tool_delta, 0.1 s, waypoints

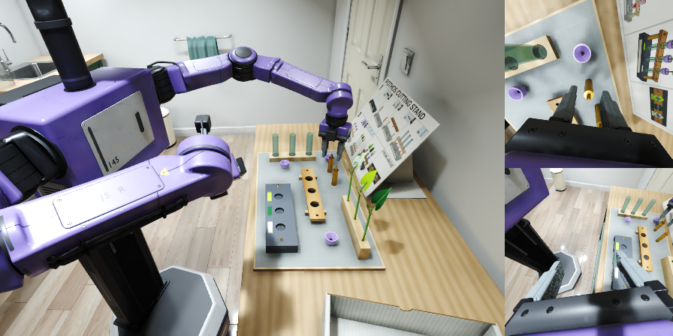R -100 363 487, -8 66 75, 95 -17 25, 94. L 249 543 834, 0 100 0, 85 0 -52, 42. Base. Camera 1449, -3 57 82, 100 6 0

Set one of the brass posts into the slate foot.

R500500500 L500500540499500501500 B500500500
